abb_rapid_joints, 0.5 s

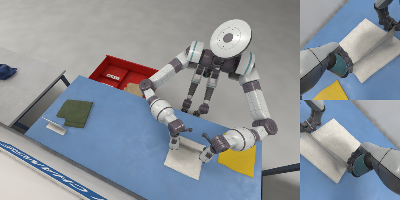R joints 103 37 -65 95 68 -95 43, 765 -134 889, -43 -5 -90, 89 12 -43, 0, tips 22 51 152, 31 69 154, 7 68 153. L joints 100 31 -60 92 63 -99 39, 771 94 887, -43 9 -90, -88 18 44, 0, tips 22 -51 151, 29 -70 153, 6 -67 152. Torso joints 362. Base. Camera 1148 -170 2011, -50 -21 -84, -36 93 -2
T_ROB_R: MoveAbsJ [102.8,37.5,-65.4,94.7,67.7,-94.9,43.1], vmax, fine, tool0;
T_ROB_R: g_MoveTo 0.0;
T_ROB_R: Set_thumb [22.3,50.9,151.7];
T_ROB_R: Set_index [31.5,68.7,154.4];
T_ROB_R: Set_middle [6.6,68.2,153.4];
T_ROB_L: MoveAbsJ [99.6,31.5,-60.4,92.3,63.3,-98.7,39.3], vmax, fine, tool0;
T_ROB_L: g_MoveTo 0.0;
T_ROB_L: Set_thumb [22.3,-51.3,150.8];
T_ROB_L: Set_index [29.5,-70.2,153.4];
T_ROB_L: Set_middle [6.1,-67.4,152.1];
Set_torso [362.3];
Set_base [0.0,0.0,0.0];

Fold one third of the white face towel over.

T_ROB_R: MoveAbsJ [103.0,32.6,-68.0,82.7,70.2,-96.2,37.8], vmax, fine, tool0;
T_ROB_R: Set_thumb [24.5,72.7,142.7];
T_ROB_R: Set_index [29.5,52.1,147.5];
T_ROB_R: Set_middle [6.5,62.3,150.6];
T_ROB_L: MoveAbsJ [100.0,26.5,-62.2,79.8,65.0,-100.2,33.6], vmax, fine, tool0;
T_ROB_L: Set_thumb [24.1,-70.0,142.8];
T_ROB_L: Set_index [29.0,-56.0,147.6];
T_ROB_L: Set_middle [6.4,-63.8,150.4];
Set_torso [361.3];
Set_base [-0.2,-0.2,0.0];
